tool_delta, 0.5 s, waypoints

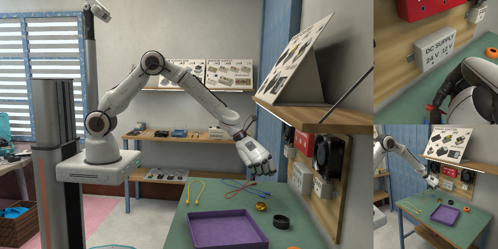R 361 407 1068, 42 86 29, 34 14 -93, 0, tips 23 52 155, 26 77 157, 9 64 89, -14 61 79, -31 59 72. Base. Camera 1297, 0 18 98, 100 -1 0

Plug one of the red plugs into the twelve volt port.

R464645452475517550500t505523487i505478485m500500500r500500500l501499501 B500500500
